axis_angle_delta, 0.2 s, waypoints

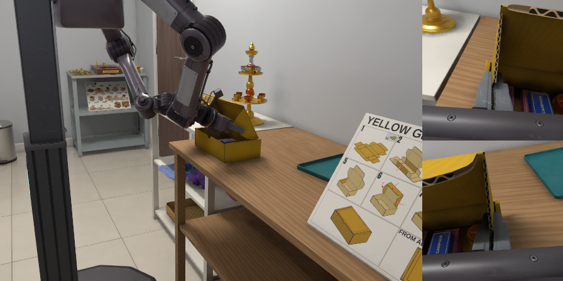R 512 -135 112, 91 0 -41, -2 -100 -4, 2. L 503 68 111, 93 8 -35, 9 -100 3, 2. Base. Camera -169 -1249 456, 44 85 -28, 89 -45 2

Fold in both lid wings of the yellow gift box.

right position: 0.0 0.1 0.0; rotation: 0.32 -0.90 0.31 0.1; gripper: 0.0
left position: 0.1 0.1 0.0; rotation: -0.54 -0.51 0.67 0.2; gripper: 0.0
base: 0.0 0.0 0.0
